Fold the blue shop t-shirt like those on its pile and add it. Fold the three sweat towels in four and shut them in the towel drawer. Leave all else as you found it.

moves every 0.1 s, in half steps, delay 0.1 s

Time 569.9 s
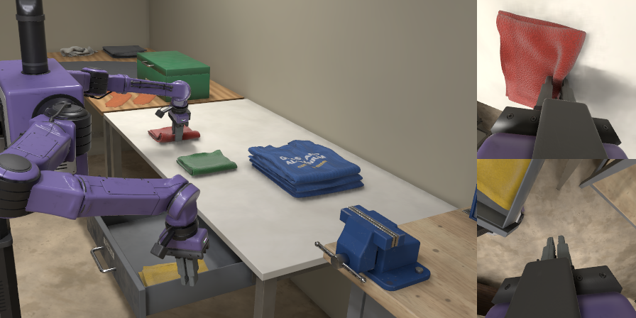C521 R481673505512599507595490471009e407595457 L446681761492596525547526416019e381611703

L494506508500500500500
L494508508500500500492
L494508508
L494508508500500500492
L494506510
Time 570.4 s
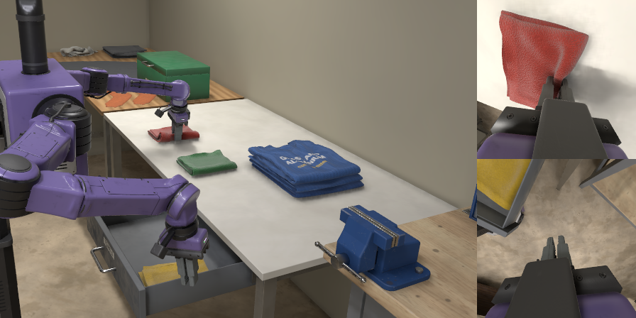C521 R481673505512599507595490471009e407595457 L445681762492596525547526416016e381611703

hold
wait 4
L498510504
hold
hold
hold
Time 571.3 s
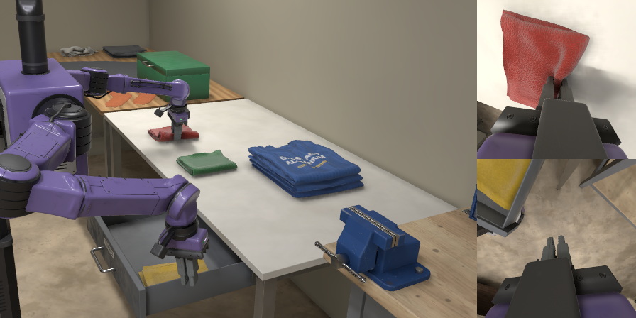C521 R481673505512599507595490471009e407595457 L445681763492596526547526416015e381611703

L500502502
L498492504
L494480506498500502500
L492462508498500504500
L492446508
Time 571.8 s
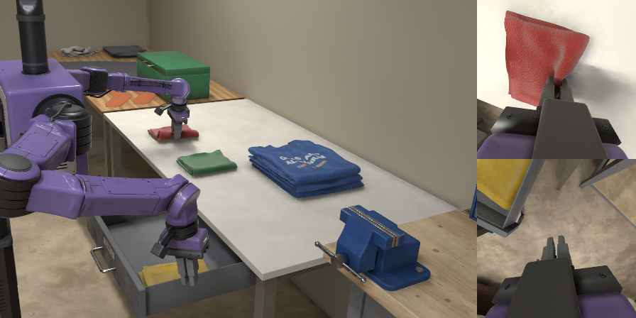C521 R481673505512599507595490471009e407595457 L444678763491596525547526416012e380610704

L492434508500500504494
L490430508502500504494
L486430509502500506495
L484430507e484478509
L482430505502500504500e483480511
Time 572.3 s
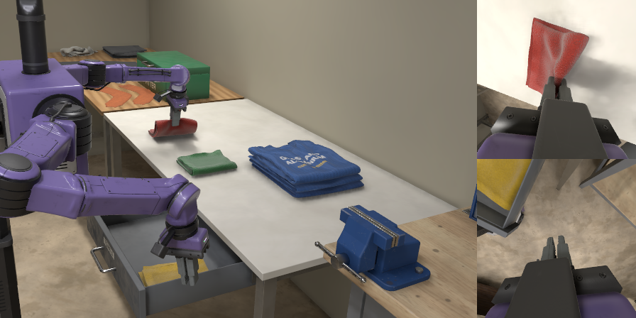C521 R481673505512599507595490471009e407595457 L442664765489596526546528416011e378604706

L480432501502500504500
L480434493504500504500
L479434485502500504500
L479436473502498504500
L476436465502498504500
